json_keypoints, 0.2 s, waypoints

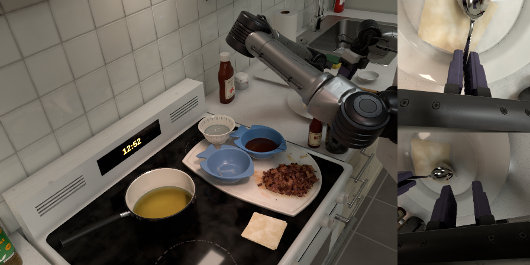R 557 22 1026, 11 29 -95, 49 -85 -20, 25. L 502 152 968, 9 -17 -98, -89 -46 0, 7. Base. Camera -595 606 1677, 81 -1 -58, -9 -99 -10
{"right": {"points": [543.0, -13.0, 1139.6, 545.7, 41.2, 1030.2, 567.6, 3.1, 1021.1]}, "left": {"points": [492.1, 171.8, 1086.2, 490.2, 145.5, 968.4, 514.5, 158.0, 968.4]}, "base": [0.0, 0.0, 0.000]}

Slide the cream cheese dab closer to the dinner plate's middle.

{"right": {"points": [543.1, -12.8, 1138.5, 545.5, 42.0, 1029.4, 567.4, 4.0, 1020.1]}, "left": {"points": [495.7, 181.7, 1085.7, 497.0, 156.9, 967.9, 515.1, 166.1, 967.9]}, "base": [0.1, -0.1, 0.000]}
